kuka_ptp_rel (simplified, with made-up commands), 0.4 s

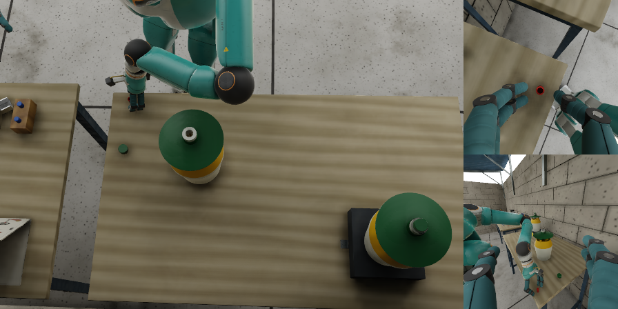R joints 21 51 19 131 122 -62 56, 345 -157 386, 20 98 -7, 98 -19 2, 126, tips 0 -75 146, 12 74 147, -12 74 147. L joints 79 45 -89 125 -129 66 -34, 348 32 21, 20 -23 -95, -75 -66 0, 40, tips 0 29 146, 12 -28 147, -12 -28 146. Torso joints 471. Base. Camera 769 611 1318, -27 -17 -95, -41 91 -4

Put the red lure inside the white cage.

L: GRIP(11.0)
L: SET_thumb({thumb_x 0.0, thumb_y -16.8, thumb_z 0.0})
L: SET_index({index_x 0.0, index_y 16.8, index_z 0.1})
L: SET_middle({middle_x 0.0, middle_y 15.0, middle_z 0.6})
